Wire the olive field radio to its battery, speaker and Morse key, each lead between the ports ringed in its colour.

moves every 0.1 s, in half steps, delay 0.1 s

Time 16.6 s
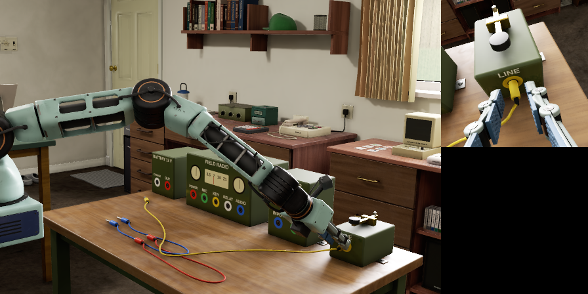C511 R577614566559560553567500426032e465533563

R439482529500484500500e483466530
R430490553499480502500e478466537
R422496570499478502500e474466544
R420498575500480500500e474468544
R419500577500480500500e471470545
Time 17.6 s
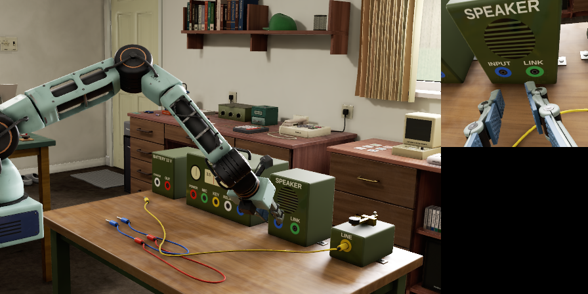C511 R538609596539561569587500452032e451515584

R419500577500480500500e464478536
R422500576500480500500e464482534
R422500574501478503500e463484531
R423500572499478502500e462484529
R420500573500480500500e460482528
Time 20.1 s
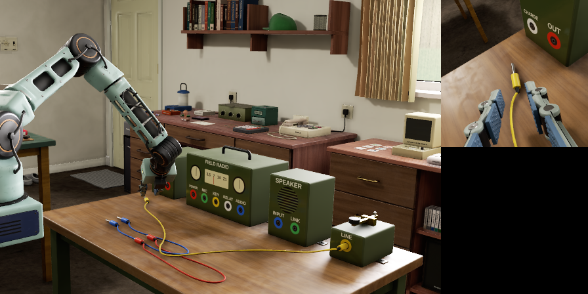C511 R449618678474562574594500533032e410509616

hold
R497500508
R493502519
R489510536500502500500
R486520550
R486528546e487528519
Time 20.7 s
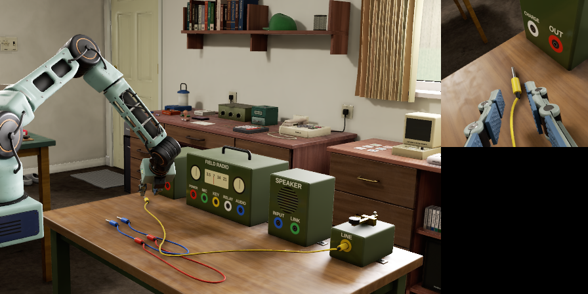C511 R447619683475562574595500532032e409510617

R490534533
R493530519
R498524506500502500489
R500514500
R500506500
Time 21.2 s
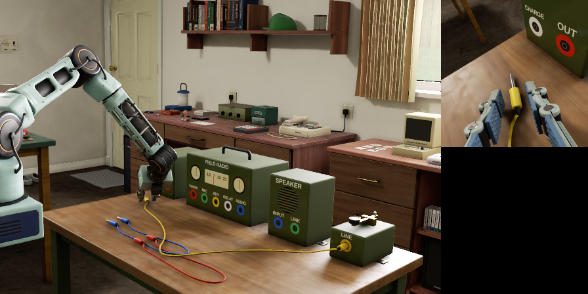C511 R445627690475562574595500532031e408517620

hold
R500500500500500500479
hold
hold
hold
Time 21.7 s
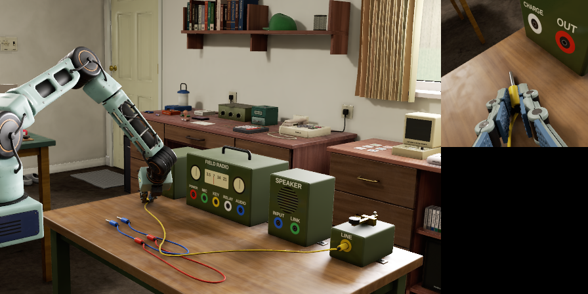C511 R445628690475562575595500531013e408517620

hold
hold
hold
hold
R500494500
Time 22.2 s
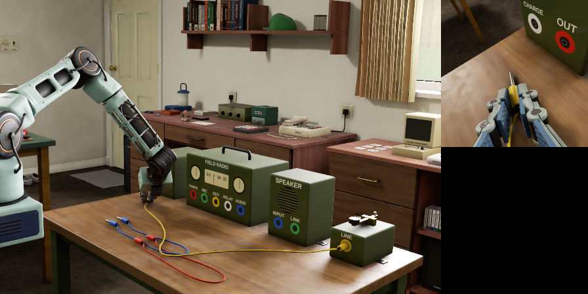C511 R445628690475562575595500531012e408517620

R501486498500502500500
R505468493500512500500
R511454487500522500500
R525448473501530498500e469442480
R537452456500534500500e472444477
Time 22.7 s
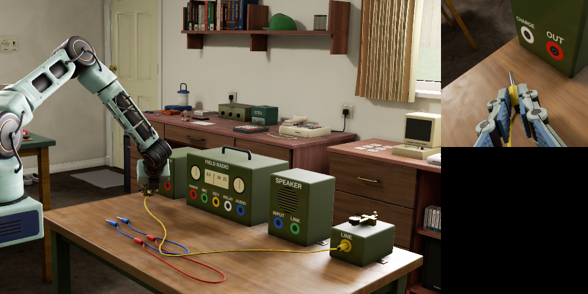C511 R447620688484562577598500520012e405511618

R545466446500534500500e485454477
R551480440500536500500e492466480
R550492437500536500500e495478485
R551498435500536500500e497484490
R553500436500536500500e498488493
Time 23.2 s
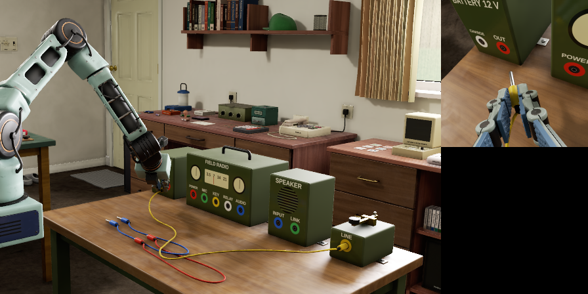C511 R460613672511562578599500486012e401499613

R553502436498536499500e498492495
R553500434498536499500e496492494
R553500436500538500500
R553502441500538500500
R555506448501536498500
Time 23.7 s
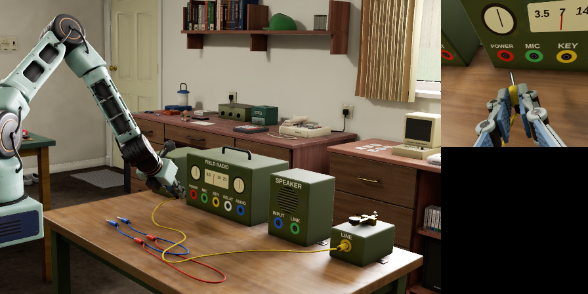C511 R474614654536562570589501454012e401497611

R555510465499536497500
R552516485498534499500
R540516502500528500500
R528514510500522500500
R516508510
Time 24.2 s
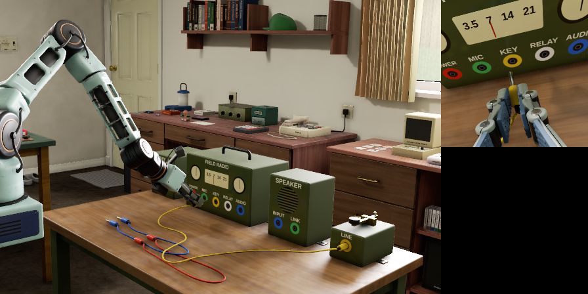C511 R487617648555562556571500430012e400500614

R506504506500504500500
R503502503
hold
hold
hold
R502500501
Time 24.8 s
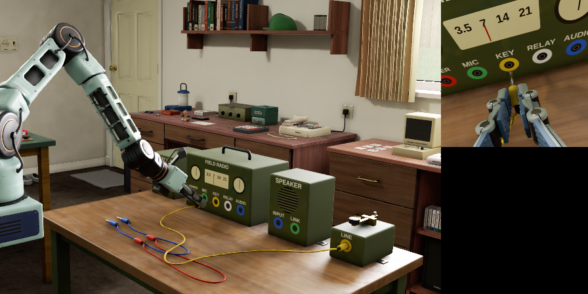C511 R489618650557562554568500427012e399502615

R503502503500502500500
R506504506
R509504512497504501500
R514502514
R514500514500500500500
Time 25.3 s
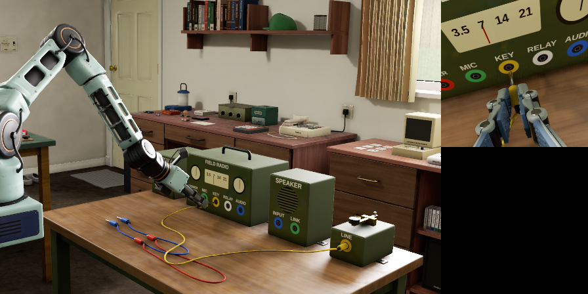C511 R490619652558563552567500426012e399503616

R515500512
R514500514
R515500512
R515500512
R514498514
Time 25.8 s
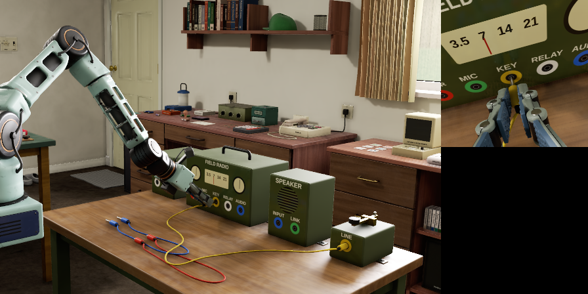C511 R494619655558563552567500426012e401504616

R517498517
R517496517
R522496521
R523496523
R520496520
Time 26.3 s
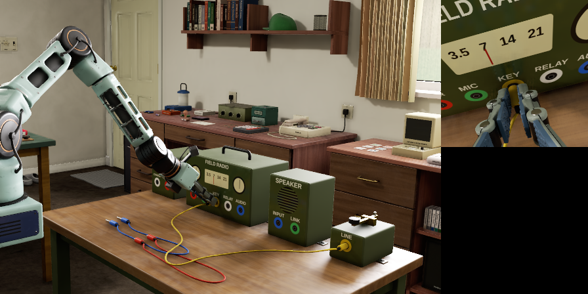C511 R496619658557564552567500426012e404504615

R519496518
hold
R515498516
R513498511
R508500507
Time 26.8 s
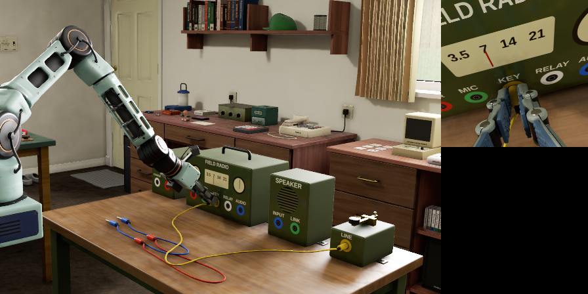C511 R497619658557564551567500426012e405504615

R506500502
R504500501
hold
hold
R503500499
R501500498
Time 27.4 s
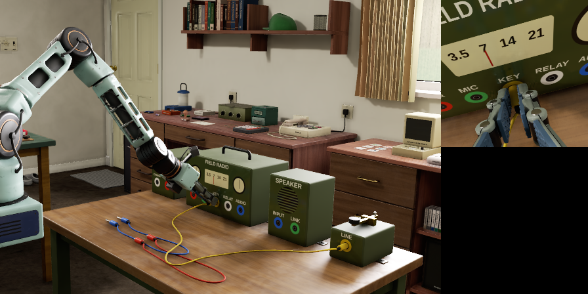C511 R497619658557563552567500426012e404505616

R499500496
hold
hold
R501500498500502500520
hold
hold
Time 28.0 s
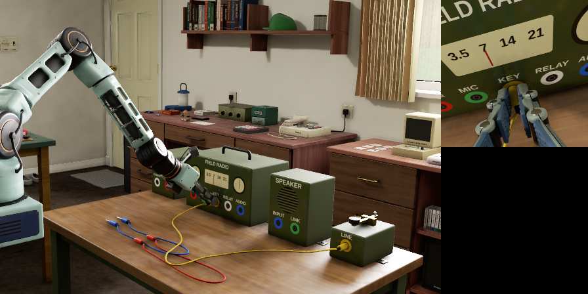C511 R497619658558563552567500426013e404505616

hold
hold
hold
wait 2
R497496497
R490490492
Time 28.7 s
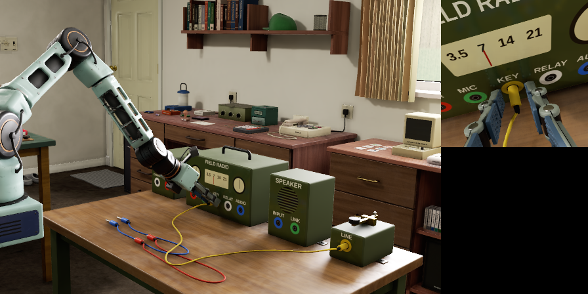C511 R497619658558563552567500426032e403505616

R481478482
R470470477500496500500e478468486
R463468472500486500500
R461472471500478500500
R461480473499468502500
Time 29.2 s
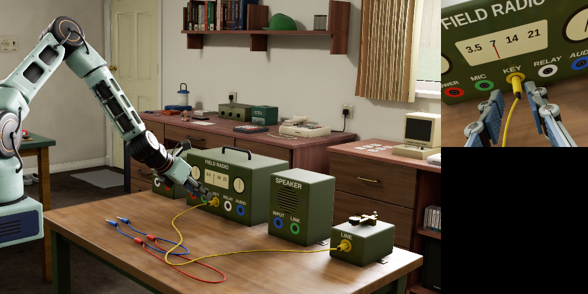C511 R491613653556563555570500429032e400498612

R458490476497462501500
R455498477499460502500
R455500477499460502500
R458502476499460502500
R457502478499460502500
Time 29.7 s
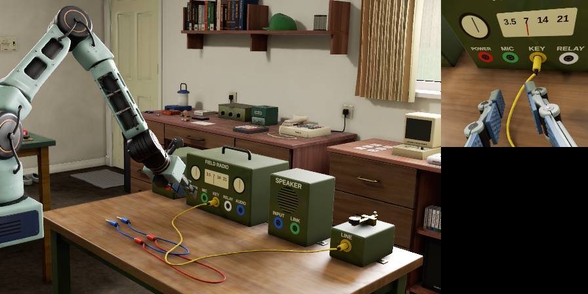C511 R478610646532563570591500459032e407492605

R455502477497460501500
R456502476497460501500e526506492
R458500476499460502500e525510496
R457502478499460502500
R457500478499460502500
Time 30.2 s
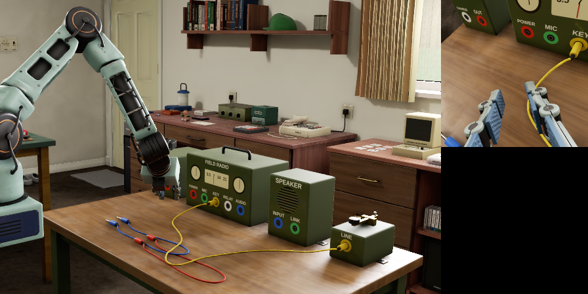C511 R467610639504565576600500495032e415493602

R458500476497460501500
R458500476497460501500
R457502478500462500500
R458510476500462500500e514518507
R458516476498460499500e514526514
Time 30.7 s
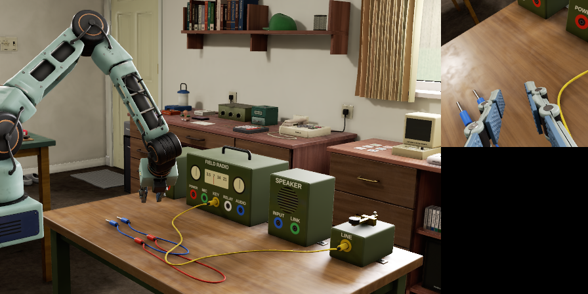C511 R455610633477565572595500531032e420495600

R463524480497460501500
R468528482497462501500
R478528486500464500500
R484522490500468500500
R493514495500478500500
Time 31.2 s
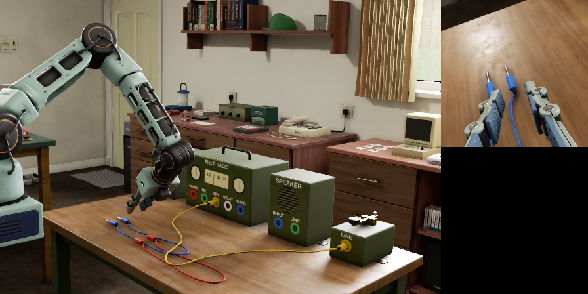C511 R447616628455566560580500560032e424502603

R498508499500488500500
hold
hold
hold
R494500506
R488502515
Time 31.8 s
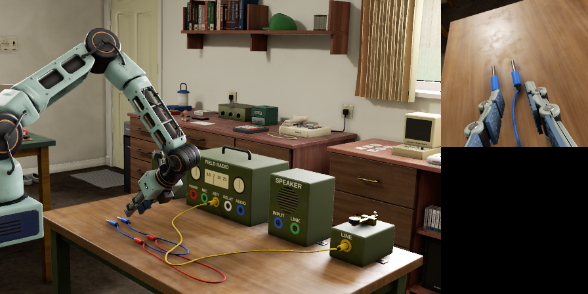C511 R446618628449566554573500569032e426506605

R477510530e479504518
R469520540
R469530538
R477534528
R488532515
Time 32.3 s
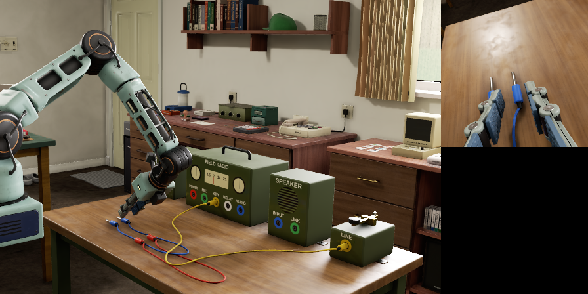C511 R439622636449566554573500569032e422507608

R496526505499500497490
R500514500
R500506500500500500500
hold
hold
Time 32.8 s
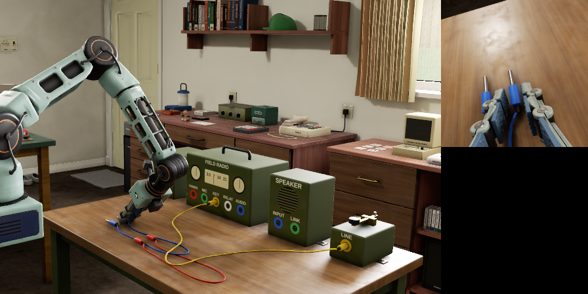C511 R438628638449567554573500569022e423511610

R500502500500500500490
R500502500500500500490
R500502500500500500483
hold
hold
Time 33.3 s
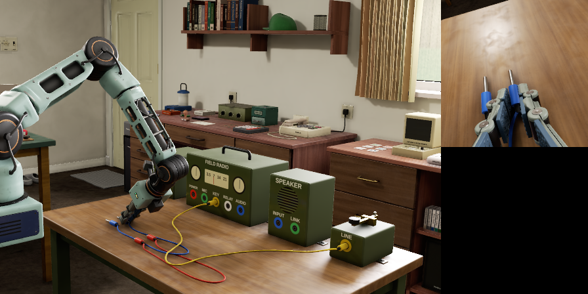C511 R438628638449566555573500569013e423511610

hold
hold
hold
R501496498
R501486498498504499500
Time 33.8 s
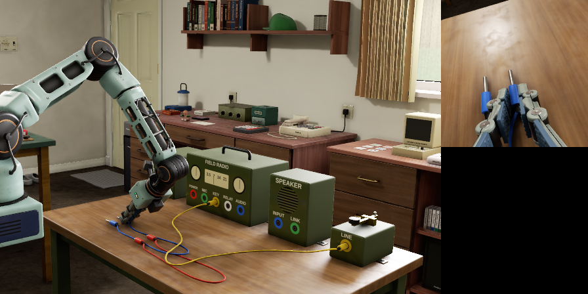C511 R438628638449566555573500569012e423511610

R508466496500512500500e486472493
R519450494500522500500
R538448484500530500500
R558450474500534500500
R574466467502536501500
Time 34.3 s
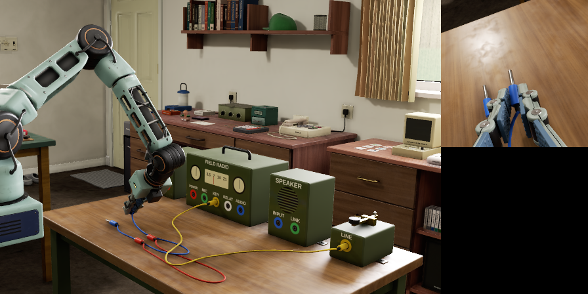C511 R442619636458567561582500557012e420502606

R581482463502536501500e526494475
R584494462500536500500e528504480
R586498461500536500500e530504481
R586500461500538500500e530504481
R586502461500538500500e526504482
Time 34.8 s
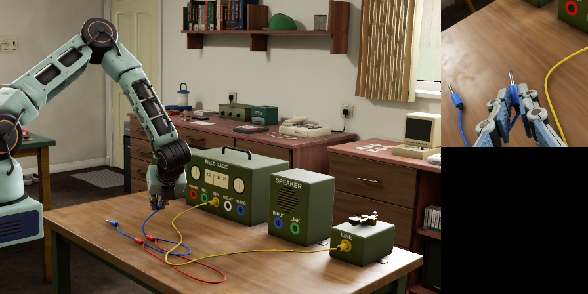C511 R464613626481566572597500526012e427500599

R584500462498536499500e524504481
R584500462498536499500e521504482
R584500460501538498500e521506484
R584502460501538498500e520508486
R584500460498536499500e517506487
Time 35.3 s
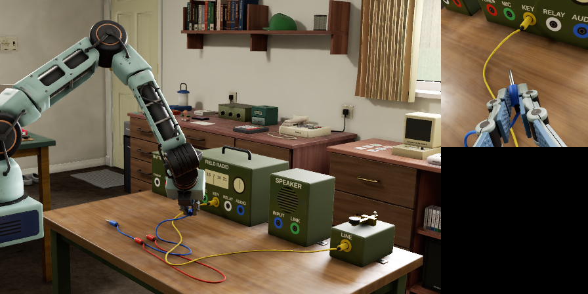C511 R488614615506566575600500491012e434501594

R586500461498536499500e515506488
R587500459501538498500e514506490
R584500460501538498500e513508492
R586502463498538499500e510508495
R583506470498538499500e508512501
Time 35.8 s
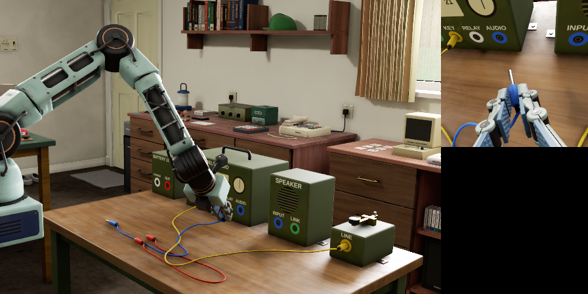C511 R511614604532566568591500458012e439504590

R579510486501538498500e503514510
R570514500501536498500e498518516
R550516508498528499500
R531514513498520499500
R516510514500512500500
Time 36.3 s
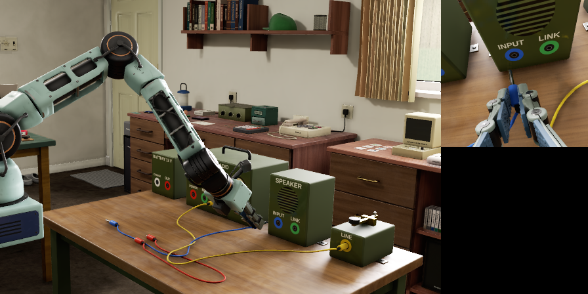C511 R531617600551566554572501431012e441508592

R507506509
hold
hold
R500500500
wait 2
R502500501499502497500
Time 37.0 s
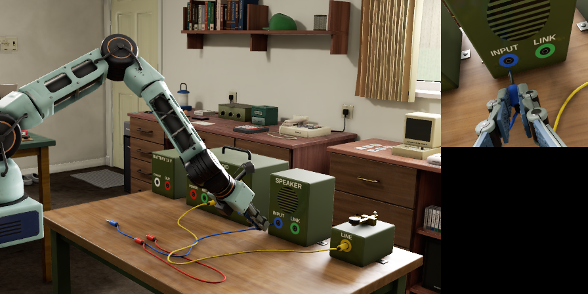C511 R533618602554566552569501427012e440509594

R503500503498504499500
R506502506500504500500
R511500510500504500500
R514500514
R515500516
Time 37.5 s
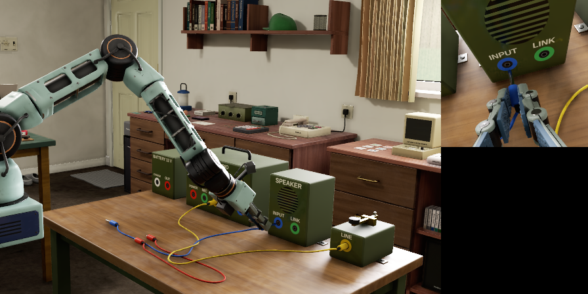C511 R535618604556566550566500425012e440509595

R514500514
R514500514
R514500514
R516500514
R514500514
